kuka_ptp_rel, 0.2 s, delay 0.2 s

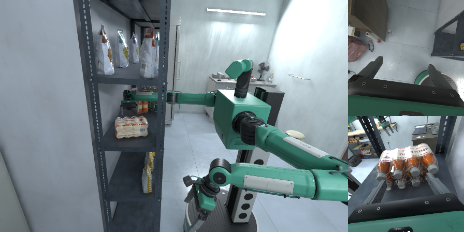R joints 80 29 -69 33 141 -102 -94, 750 -240 1027, -24 91 -35, 97 26 0, 98. L joints 77 110 -82 129 -98 62 -158, 397 532 949, 39 0 -92, -1 -100 -1, 110. Torso joints 596. Base. Camera 515 981 1518, -7 -92 -38, -100 5 6

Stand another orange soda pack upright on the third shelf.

R: PTP_REL {A1 -1.20, A2 0.37, A3 0.49, A4 3.23, A5 -0.29, A6 2.38, A7 1.04}
L: PTP_REL {A1 0.01, A2 0.03, A3 0.02, A4 0.05, A5 -0.01, A6 0.01, A7 0.03}
